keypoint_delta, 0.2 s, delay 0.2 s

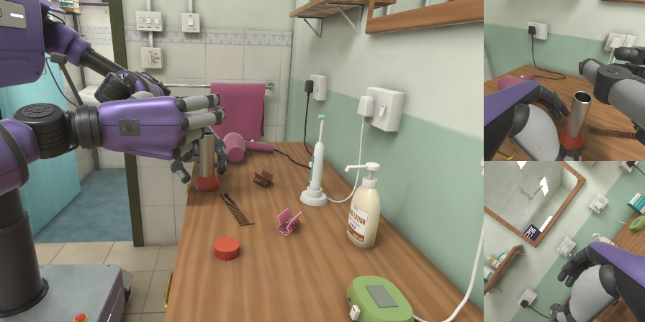R -105 121 772, 48 -1 88, 88 0 -48, 60, tips 26 38 218, 42 125 219, 11 125 219, -17 71 114, -37 68 104. L -104 318 824, 43 75 -51, -77 0 -64, 95, tips 27 -24 218, 42 -140 220, 11 -150 219, -17 -69 114, -37 -68 104. Camera 364, 1 33 94, 100 -3 0

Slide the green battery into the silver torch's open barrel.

R486469472498500501498499502t500500500i500500500m500500500r499500502l501500500 L466460543502500503495501497t500499500i501500500m500509500r500499502l501500500
